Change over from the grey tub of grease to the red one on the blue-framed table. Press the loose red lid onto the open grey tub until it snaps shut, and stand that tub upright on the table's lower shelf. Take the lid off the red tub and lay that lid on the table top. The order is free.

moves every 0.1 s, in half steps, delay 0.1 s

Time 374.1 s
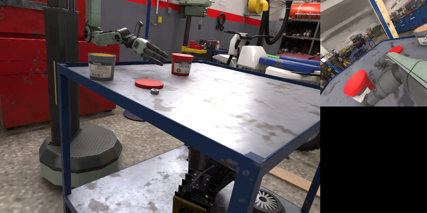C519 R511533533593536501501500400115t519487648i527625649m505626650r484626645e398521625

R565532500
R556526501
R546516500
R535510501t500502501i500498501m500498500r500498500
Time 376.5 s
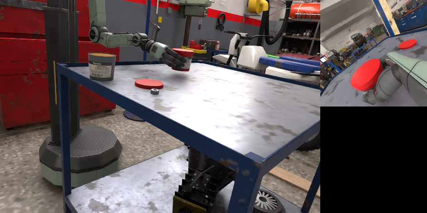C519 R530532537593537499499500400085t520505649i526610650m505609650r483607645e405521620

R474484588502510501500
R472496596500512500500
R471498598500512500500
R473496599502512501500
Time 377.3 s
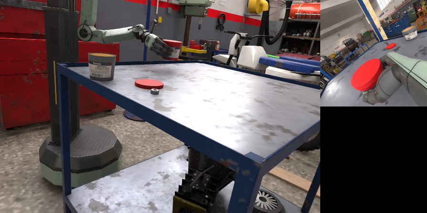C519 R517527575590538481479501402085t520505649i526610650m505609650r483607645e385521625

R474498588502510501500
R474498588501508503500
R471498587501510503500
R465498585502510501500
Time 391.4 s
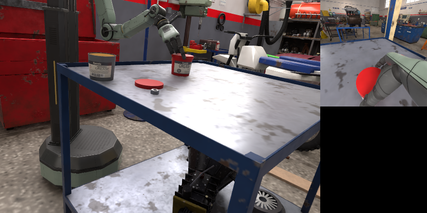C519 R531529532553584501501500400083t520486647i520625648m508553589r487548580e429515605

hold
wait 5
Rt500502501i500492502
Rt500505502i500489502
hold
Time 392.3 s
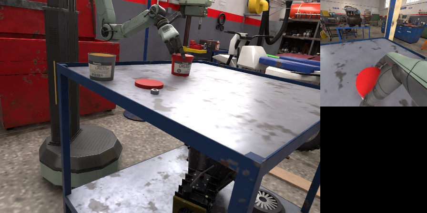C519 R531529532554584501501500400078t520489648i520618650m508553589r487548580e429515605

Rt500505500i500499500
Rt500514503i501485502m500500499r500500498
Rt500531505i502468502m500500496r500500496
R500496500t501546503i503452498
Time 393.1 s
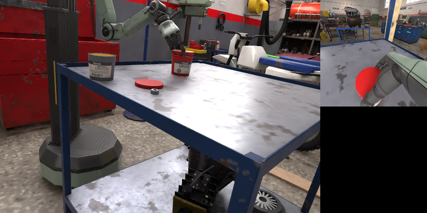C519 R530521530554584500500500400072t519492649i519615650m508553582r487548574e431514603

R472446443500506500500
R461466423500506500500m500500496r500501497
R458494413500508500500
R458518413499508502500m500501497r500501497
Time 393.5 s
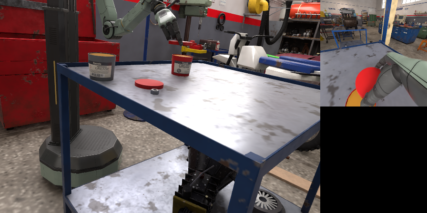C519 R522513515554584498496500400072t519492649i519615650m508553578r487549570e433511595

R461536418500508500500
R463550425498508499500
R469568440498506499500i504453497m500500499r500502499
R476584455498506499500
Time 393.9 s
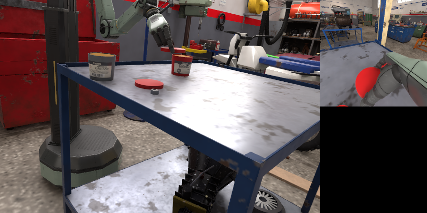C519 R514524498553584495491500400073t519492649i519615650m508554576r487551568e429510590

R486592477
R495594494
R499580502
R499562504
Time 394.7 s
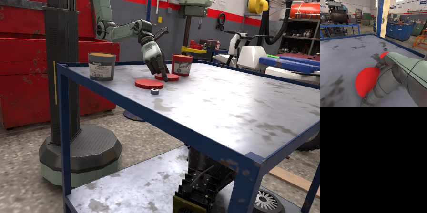C519 R512549495554584494489499401073t519492649i520615650m508554576r487552568e425513593

hold
R500502500
Rt501536503i502462499
Rt500514503i500486502
Rt500499500i500501500
hold
Ri500501500
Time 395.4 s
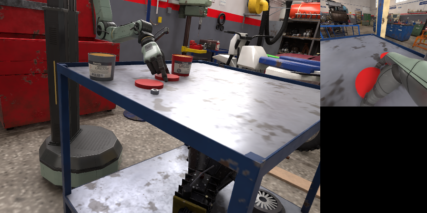C519 R512549495553584494489499401076t520490648i520617650m508554576r487552568e425513594

Rt500501500
Rt500499500i500502501
Ri500503500
Rt500499500
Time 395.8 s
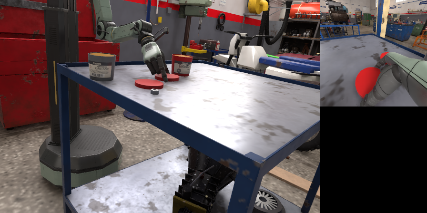C519 R512549495553584494489500401079t520489648i520620650m508554576r487552568e425513593

hold
Ri500499500
hold
R500498500
R491484501t500499500i500505499m500499506r500498505
R479468502m500499507r500497508
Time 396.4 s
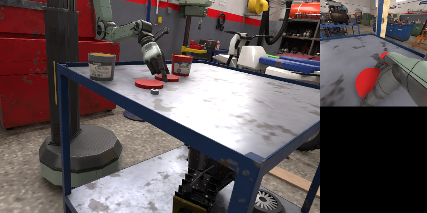C519 R512548495553584494489500401080t520488648i520621649m508553577r487551569e425513594

R462456488500504500500m500500507r500497508
R453452470500510500500m500500507r500499506
R450462446500516500500m500500506r500500504
R451478428502520501500m500500505r500500503
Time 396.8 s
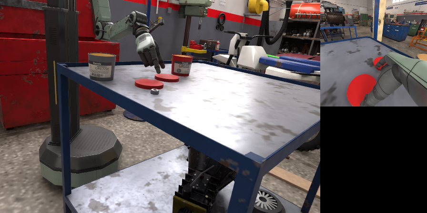C519 R502539488553584490482499402082t520487648i520624649m508553587r487549578e423513592

R451488422502522501500
R452486420499522502500
R454486427499520502500
R456488434498520499500
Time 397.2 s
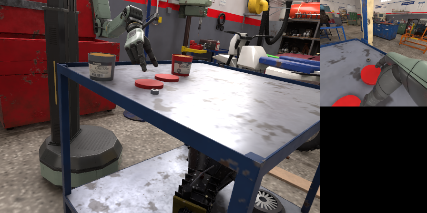C519 R492536471551584483467501406082t520487648i520625649m508553589r487549579e425508582

R466492447498516499500
R480494464499512502500
R489496482
hold
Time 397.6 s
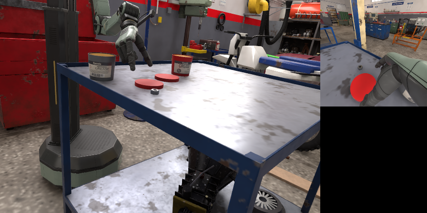C519 R486535462549584478458500409082t520487648i520625649m508553589r487549579e425506577

hold
hold
hold
hold
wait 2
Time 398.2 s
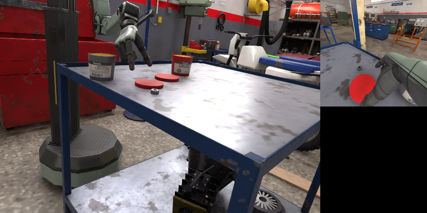C519 R486535462548585478458500409082t520487648i520625649m508553589r487549579e425506577

hold
R509516497
R521532494
R526540491
R524540491
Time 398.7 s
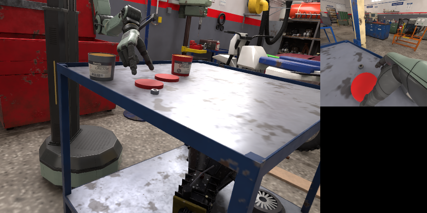C519 R490540461548585478458500409082t520487648i520625649m508553589r487549579e427504576

R521536492
R519530493
R514524494
R512520495
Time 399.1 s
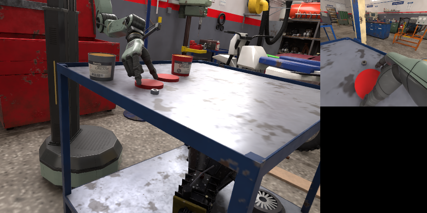C519 R494547459548585478458500409082t520487648i520625649m508553589r487549579e430502574

R507512498
hold
hold
hold
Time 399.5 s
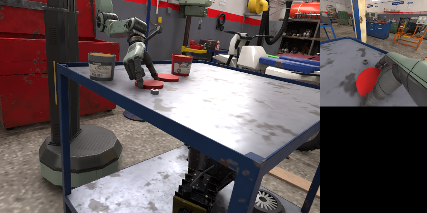C519 R495549459549585478458500409082t520487648i520625649m508553589r487549579e430502573

hold
hold
hold
hold
hold
hold
hold
hold
R500500500
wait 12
Rt499506501i499494501
Rt499509501i499491501
Rt500508501i500492501
Rt500502501i500498501
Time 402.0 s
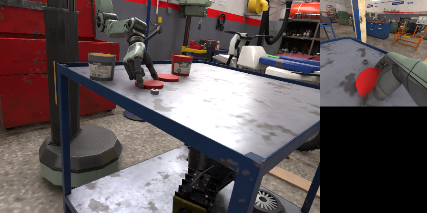C519 R495549459549585478458500409074t519493648i519618649m508553589r487549579e430502573

Rt500517503i501483503m500500498r500500498
Rt501534503i502465503m500499496r500500496
R500498500t501547500i503453499
R500480500m500500496r500500496
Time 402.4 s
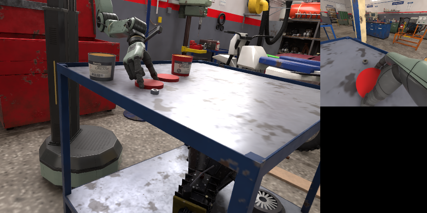C519 R495549459549585478458500409071t520494649i520616650m508552587r487549577e430502573

R497456501m500500496r500500497
R483434507500502500500t503546500m500500496r500500497
R467420513500504500500m500500496r500501497
R455416517500504500500
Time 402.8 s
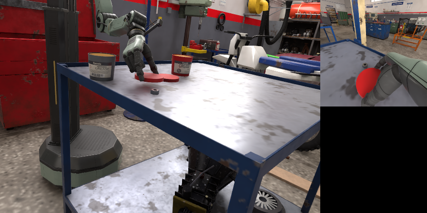C519 R492538460548585477457500410070t519495649i520616650m508552582r487549573e429503575

R445420521500504500500m500500496r500501497
R433432525500506500500
R425444527500506500500m500501497r500501497
R417460531502508501500
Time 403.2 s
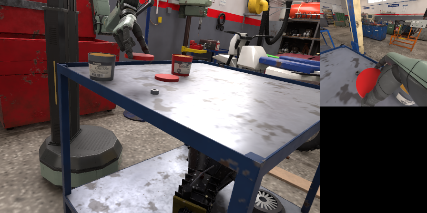C519 R479522464547584474453499412070t519495649i519616650m508552577r487550569e423507579

R410472533502508501500
R408484534502508501500
R405494535502510501500
R405498535500510500500
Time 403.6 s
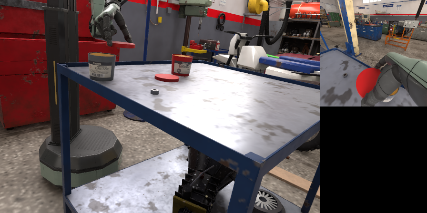C519 R459516472546584472448500415071t519495649i519616650m508553576r487551568e414512586

R405500535500508500500
R408500532502508501500
R418498529502508501500
R436500524501506503500
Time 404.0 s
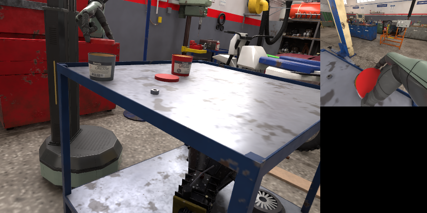C519 R439516479544584469442500418071t519495649i519616650m508553576r487551568e407516594

R457502516499504502500
R479500506
R493500502
hold
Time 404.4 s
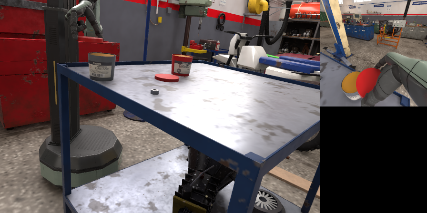C519 R431516482543584468440500420071t519495649i519616650m508553576r487551568e405517597

hold
R519506485
R539512468
R559518453
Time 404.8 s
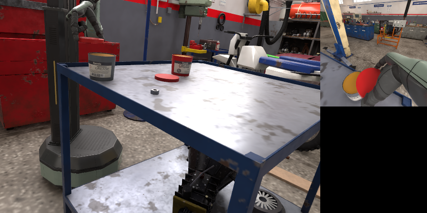C519 R435517478543584468441500420071t519495649i519616650m508553576r487551568e406516594

R567522446500502500500
R556522455
R539522470
R519522485
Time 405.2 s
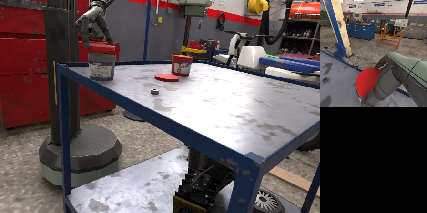C519 R447522469543585468440500420071t519495649i519616650m508553576r487551568e412513587

R504520495
R497520501
R499516502
R500512500
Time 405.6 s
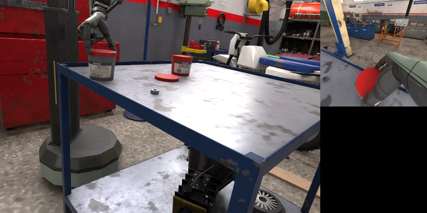C519 R448526468543584468440500420071t519495649i519616650m508553576r487551568e411514588

R500512500
R500516500
R500518500
R500522500
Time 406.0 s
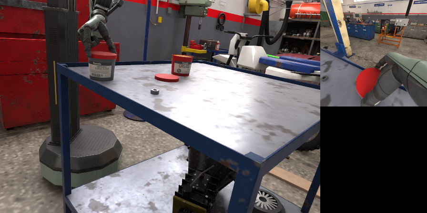C519 R448528468543584467440499420071t521494649i520616650m508553576r487551568e411514589

R500528500
R502528501
R503526499
hold
hold
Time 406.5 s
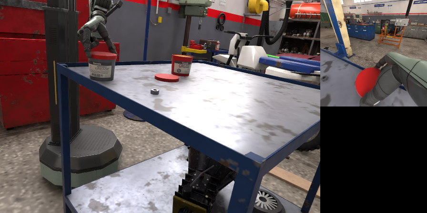C519 R447529468544584467440499420071t523494649i520615651m508553576r487551568e411514589

R503512499
R503502499
R503500499
Rt500535502i502466501r500501500
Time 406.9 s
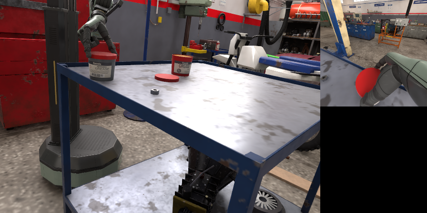C519 R448528468543584467440500420071t521494649i519615650m508553576r487551568e411514589

Rt501512502i501489502
Rt501500500i501500500r500499500
Rt501499500i500501500r500499500
hold
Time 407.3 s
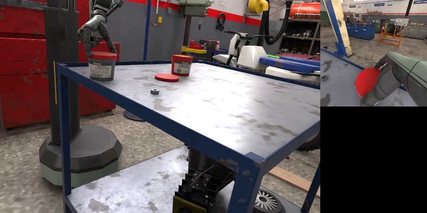C519 R448529468543584467440500420075t522492649i520618650m508553576r487550568e411514589

Rt501500500
Rt500498500i500501500
Ri500502500
Rt500498500
Rt501500500
Rt499501500i500501500m500499504r500499503
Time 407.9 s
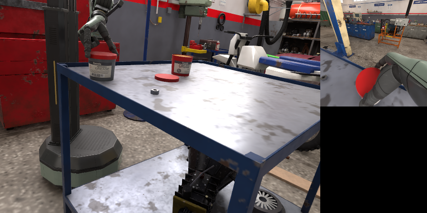C519 R448529468543584467440500420079t522489648i520621650m508553576r487550568e411514589

Rt499501500
R497496501t499499500i500502500
R489482509t499497499i500504499m500500505r500499505
R477468520m500500507r500499507
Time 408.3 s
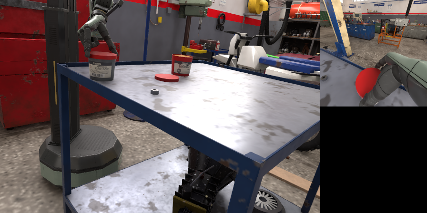C519 R447527469543584467440500420080t521488648i520622649m508552581r487549572e411514589

R468464534494506494500t499499499m500500507r500499507
R465470544487514489500t499499500m500500505
R475488545481520486500r500500502
R489508543480522483500r500500501
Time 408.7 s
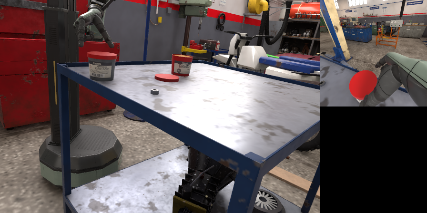C519 R440521477545578456433497426082t520487647i520625649m508552589r487548579e407518599

R495520536478522483500r500500501
R496522532476522482500m500500501
R497524535476522482500
R497524535478522483500
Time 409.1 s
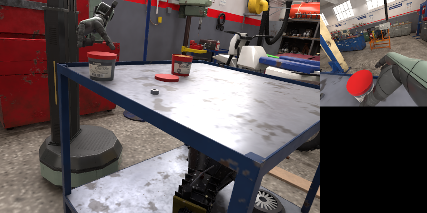C519 R439525484545563436421496439082t520487647i520625649m508552590r487548579e402521615

R497524535478522483500
R498524533478522483500
R499524531478522485500
R500522527480520485500
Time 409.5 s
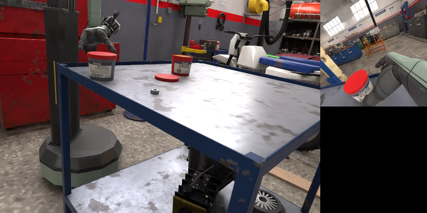C519 R438529491540545420411497454082t520487647i520625649m508552590r487548579e398521625

R500516521485514487500
R500510515490510491500
R500506508
hold
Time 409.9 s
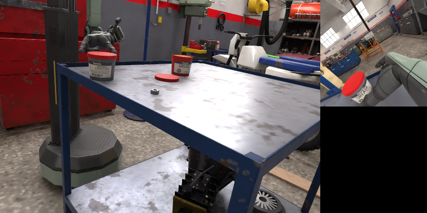C519 R438531494536536414408500462082t520487647i520625649m508552590r487548579e397521627

R500500500500500500500
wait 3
Rm500500503r500500501
Ri503501500m499504520r500499511
Ri505501500m498520544r499505537
Ri506501500m497556553r497543561
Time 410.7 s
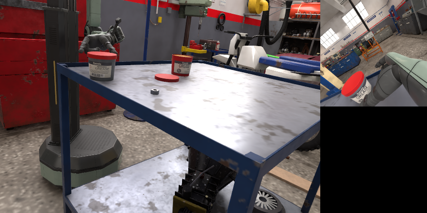C519 R438531494536536414408500462085t520487647i523625649m507556614r488546595e397521627

Rm498567536r495573552
Rm499550513r498562525
R500500500i501500500m500523501r502530503
Rr501515498
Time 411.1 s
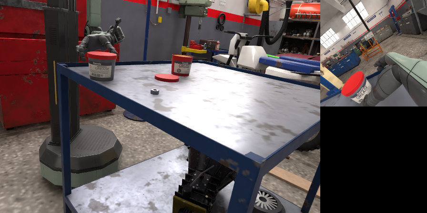C519 R438531494536536414408500462115t520487647i527626649m505623650r483616647e397521627

hold
hold
hold
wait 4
R507508483
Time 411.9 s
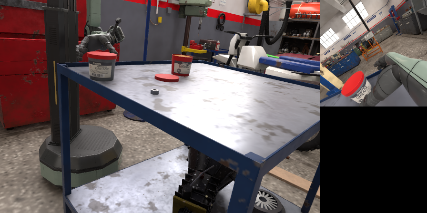C519 R438531494536536414408500462115t520487647i527625649m505625650r483626646e397521627

R516516463
R522524444
R527530433
R528530431
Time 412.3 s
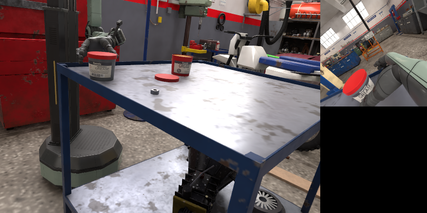C519 R442535484536535414408500462115t520487647i527625649m505625650r483626646e403521617

R526526439
R519520452
R515512465t500506501i500494501m500499499r500499500
R511504472t500510501i500491501m500495500r500495500
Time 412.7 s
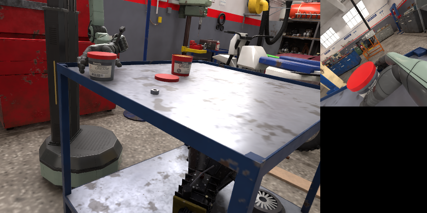C519 R447540472536535414408500462115t520487647i527625649m505625650r483626646e409519607

R510502476t499512501i500489501m500492500r500492500
R507502485t499511500i500490500m500490500r500490500
Rt500510500i500490500m500490500r500490500
Rt500511500i500490500m500490500r500490500
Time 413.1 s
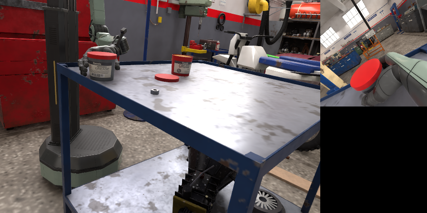C519 R449541468536536414408500462093t519501649i527611650m505615650r483616646e411518603

Rt500499500i500501500m500495500r500496500
Rt500499500m500495500r500496500
Rt501519501i500490501m500497500r500494500
Rt502537498i500480500m500493500
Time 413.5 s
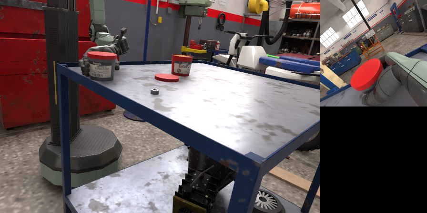C519 R449541468536536414408500462088t519501649i527609650m505609650r483608646e411518603

Rt503549493i500474499m500489499r501495500
Rr501494500
hold
Ri499474499m500488499
hold
R500494500
R500474500
